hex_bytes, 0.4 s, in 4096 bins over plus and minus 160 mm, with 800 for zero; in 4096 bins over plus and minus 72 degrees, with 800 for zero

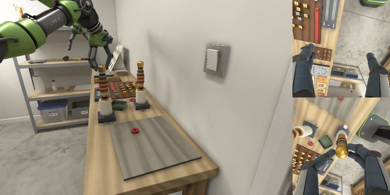R -192 133 707, 0 100 0, -61 0 -79, 28, tips 0 -23 143, 12 22 145, -12 23 146. L -439 86 1153, 0 100 0, -92 0 -40, 126, tips 0 75 145, 12 -74 147, -12 -74 147. Base. Camera 383, 0 36 93, 100 0 0

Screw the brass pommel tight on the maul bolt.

8078078077FD802886C0E8007EE8078008118098007DB80E800800800800800800000800800800800800800800800800800800800
